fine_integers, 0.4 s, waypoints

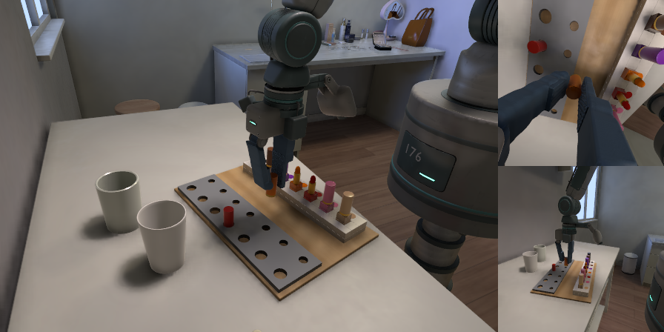R 535 17 96, 1 1 -100, -96 -29 -1, 18. Base. Camera 765 482 419, -31 -81 -50, -94 34 3
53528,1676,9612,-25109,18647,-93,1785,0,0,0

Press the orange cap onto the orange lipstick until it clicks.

46541,-2824,12359,-25135,18703,26,0,-23,-11,1
